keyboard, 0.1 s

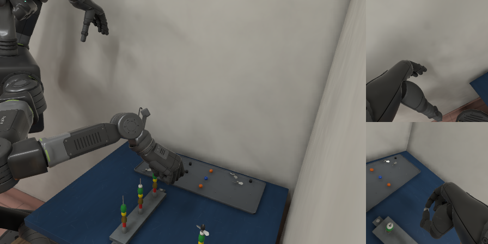R -10 551 703, 5 98 18, 98 -1 -20, 1, tips 17 34 107, 19 55 109, 7 44 67, -10 42 60, -22 40 54. L -302 224 1084, -5 99 9, -44 6 -90, 96, tips 15 12 123, 21 -106 124, 4 -106 125, -13 -107 122, -28 -104 102. Base. Camera 693, 3 45 89, 100 -6 0

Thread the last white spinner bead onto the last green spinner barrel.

R> a18 r6 s13 e2 x1
